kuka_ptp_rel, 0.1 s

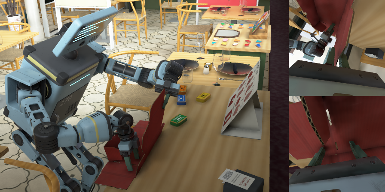R joints 109 41 -83 99 72 -83 49, 567 -201 796, 17 3 -98, -15 99 0, 80. L joints 99 20 -43 79 95 -78 -28, 608 15 979, 3 -82 -57, 97 15 -18, 14. Torso joints 333. Base. Camera 1196 -1307 1692, -41 81 -42, 90 44 -4

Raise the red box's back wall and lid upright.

R: GRIP(79.8)
L: PTP_REL {A1 0.44, A2 0.06, A3 -0.97, A4 2.55, A5 -2.08, A6 0.33, A7 1.37}
L: GRIP(13.5)
